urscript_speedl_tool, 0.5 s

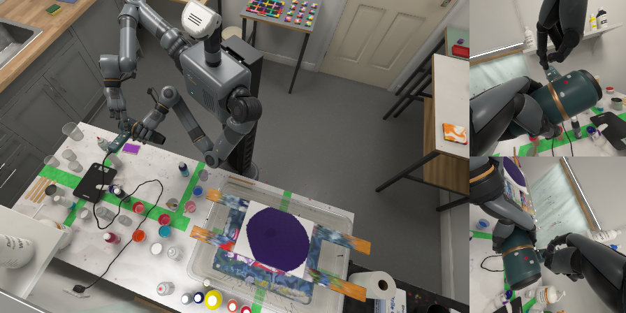R -486 882 635, -29 92 -26, 40 -13 -91, 0, tips 36 77 94, 30 110 121, 6 40 65, -13 37 59. L -413 969 615, -51 82 -26, 21 42 88, 60, tips 16 -12 125, 28 -96 126, 6 -82 126, -16 -89 121. Base. Camera 1365, 1 89 46, 100 -1 0

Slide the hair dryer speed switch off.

speedl(in_tool([0.002, 0.001, 0.001, 0.00, 0.00, 0.00]), a=5) # right
rq_move(255) # right
set_thumb([0.000, 0.000, 0.000]) # right
set_index([0.000, 0.000, 0.000]) # right
set_middle([0.000, 0.000, 0.000]) # right
set_ring([0.000, 0.000, 0.000]) # right
speedl(in_tool([-0.002, 0.000, -0.002, 0.00, 0.00, 0.00]), a=5) # left
rq_move(134) # left
set_thumb([0.000, 0.000, 0.000]) # left
set_index([0.000, 0.000, 0.000]) # left
set_middle([0.000, 0.000, 0.000]) # left
set_ring([0.000, 0.000, 0.000]) # left
set_base([0.000, 0.000, 0.000])
